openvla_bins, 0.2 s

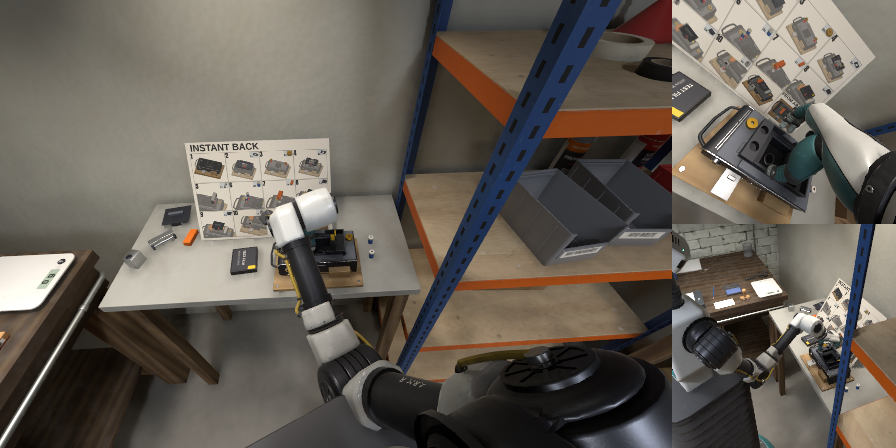R -69 30 759, 0 68 73, -16 -72 67, 64, tips 15 7 124, 24 86 125, 6 86 126, -10 40 66, -21 39 59. Base. Head -26 46. Camera 1537, 0 -70 -72

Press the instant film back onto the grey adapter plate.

136 128 129 128 132 132 170 128 128 128 128 128 128 128 128 128 128 128 128 128 128 128 128 128 128 128 128
